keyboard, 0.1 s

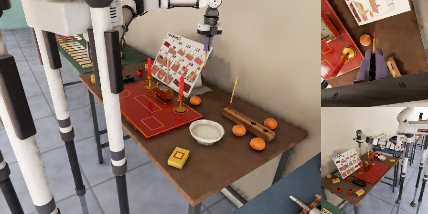R 235 349 1187, -3 100 1, 94 3 33, 6. Base. Camera 631, 0 50 87, 100 -1 0

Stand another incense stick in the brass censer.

> a21 r4 q1 x6
